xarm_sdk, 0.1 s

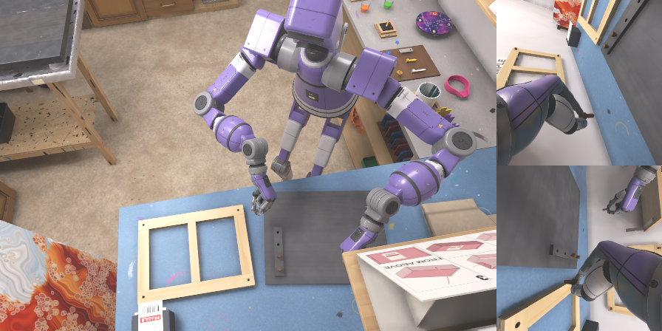R 528 35 112, 66 -11 -74, 17 99 0, 2, tips 15 34 124, 16 57 125, 7 45 64, -11 43 56. L 556 402 166, 43 51 -75, -77 64 0, 1, tips 15 -36 124, 16 -59 125, 7 -45 63, -10 -42 56. Base. Camera 914 286 1230, -41 -29 -87, -52 86 -4
right.set_servo_cartesian([527.8, 35.4, 112.5, 179.6, 42.0, 170.2])
right.set_gripper_position(17)
right.move_thumb(15.3, 34.2, 123.9)
right.move_index(15.9, 57.3, 125.2)
right.move_middle(6.7, 44.9, 63.7)
right.move_ring(-10.5, 42.9, 55.9)
left.set_servo_cartesian([555.8, 401.8, 166.5, 179.9, 41.5, -130.1])
left.set_gripper_position(7)
left.move_thumb(15.0, -35.9, 124.1)
left.move_index(15.8, -58.6, 125.1)
left.move_middle(6.8, -44.8, 63.4)
left.move_ring(-10.0, -42.4, 55.6)
base.move(0.0, 0.0, 0.0)

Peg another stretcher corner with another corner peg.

right.set_servo_cartesian([527.7, -19.0, 112.5, 179.6, 42.0, 164.7])
right.set_gripper_position(0)
right.move_thumb(17.1, 49.8, 118.4)
right.move_index(18.8, 41.6, 118.7)
right.move_middle(6.7, 45.0, 63.4)
right.move_ring(-10.5, 43.0, 55.8)
left.set_servo_cartesian([555.8, 402.1, 166.6, 179.9, 41.5, -130.2])
left.set_gripper_position(0)
left.move_thumb(16.8, -51.2, 118.0)
left.move_index(18.6, -43.0, 119.0)
left.move_middle(6.8, -44.8, 63.3)
left.move_ring(-10.0, -42.0, 56.2)
base.move(-0.2, 0.1, 0.0)
